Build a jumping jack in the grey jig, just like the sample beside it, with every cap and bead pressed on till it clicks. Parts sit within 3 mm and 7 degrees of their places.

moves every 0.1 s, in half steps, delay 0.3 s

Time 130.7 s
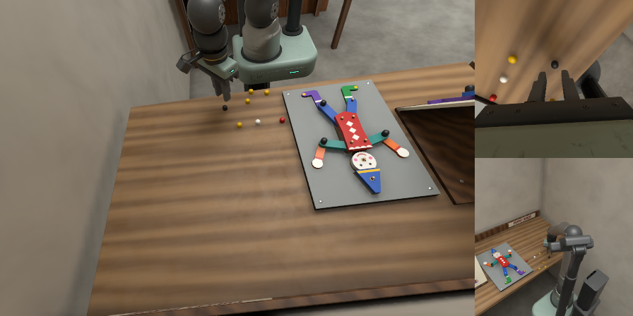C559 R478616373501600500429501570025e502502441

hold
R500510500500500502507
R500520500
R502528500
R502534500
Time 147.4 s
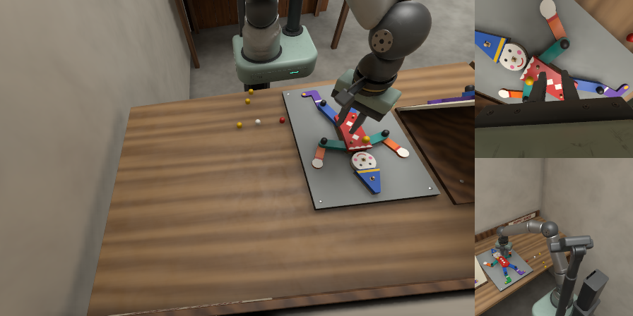C559 R553611336500600500430500571024e512515406

R385500533
R387500534
R387502532
R387504532
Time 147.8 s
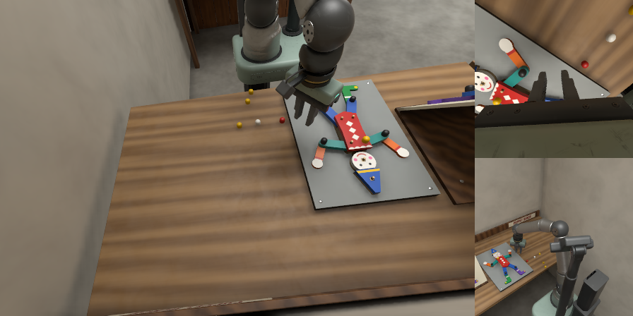C559 R528610343500600500430500571024e504509418

R392510531
R406518528
R426526523
R456528513
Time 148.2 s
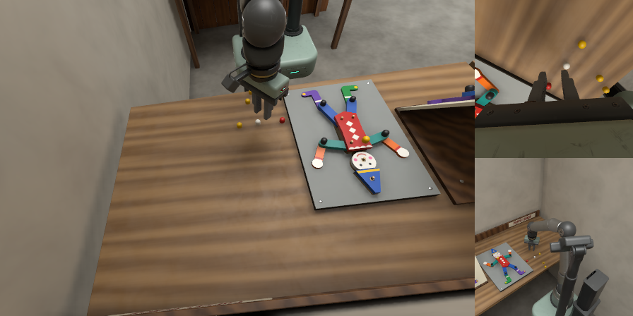C559 R503611351500600500430500571024e500506427

R483526505
R496516501
hold
hold
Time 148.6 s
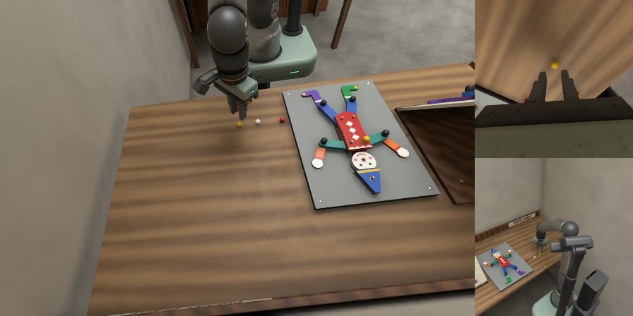C559 R489616355500600500430500571024e496506429

hold
R500508500500500500508
R500518498
R500530500
R502536500
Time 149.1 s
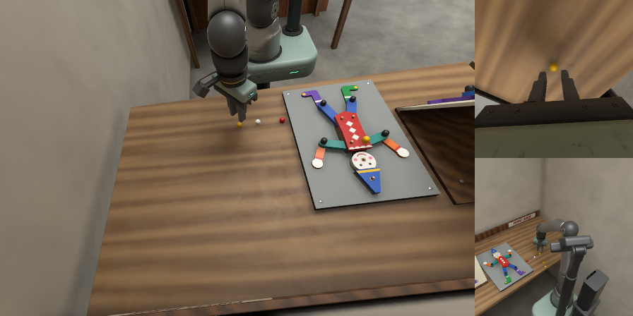C559 R489618355500600500430500571024e495506428

R502534500
R500526500
R500518500
R500510500
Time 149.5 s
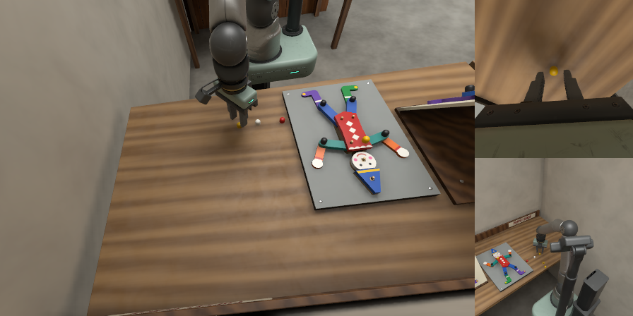C559 R489624355500600500430500571032e493508425

R500506500
hold
hold
hold
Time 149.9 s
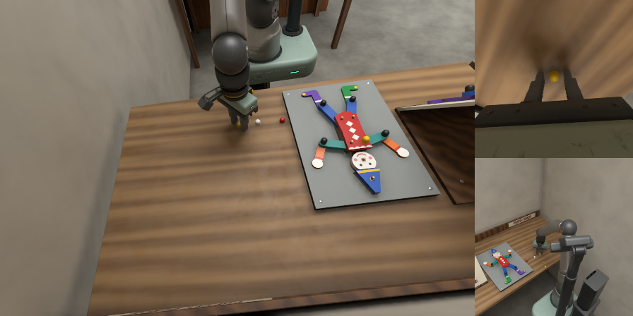C559 R489628355500600500430500571032e492509422

R500498500500500500468
hold
R500500500
hold
R500494500
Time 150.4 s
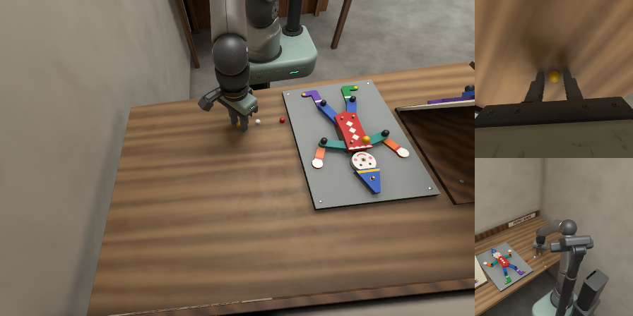C559 R489628355500600500430500571018e492509422

R502482500
R509462498
R522442492
R546436483
